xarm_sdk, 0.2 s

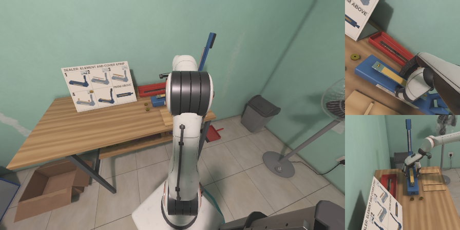R 567 -411 78, -1 -2 -100, 90 -43 0, 47, tips 22 32 177, 30 100 179, 6 100 178, -13 49 91, -29 50 83. Base. Camera 2 99 566, 54 -49 -69, -68 -73 0
arm.set_servo_cartesian([567.0, -411.4, 77.7, 179.9, 1.3, 64.8])
arm.set_gripper_position(294)
arm.move_thumb(21.5, 31.6, 176.8)
arm.move_index(30.2, 100.0, 178.5)
arm.move_middle(5.8, 100.0, 178.4)
arm.move_ring(-13.3, 48.8, 90.9)
arm.move_little(-28.5, 50.1, 83.2)
base.move(0.0, 0.0, 0.0)

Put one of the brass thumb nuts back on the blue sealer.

arm.set_servo_cartesian([567.0, -411.4, 84.2, 179.8, 1.3, 64.8])
arm.set_gripper_position(243)
arm.move_thumb(21.2, 34.0, 176.9)
arm.move_index(25.7, 99.5, 178.5)
arm.move_middle(6.9, 82.0, 158.3)
arm.move_ring(-14.0, 52.8, 91.8)
arm.move_little(-28.5, 52.6, 84.0)
base.move(0.1, -0.1, 0.0)
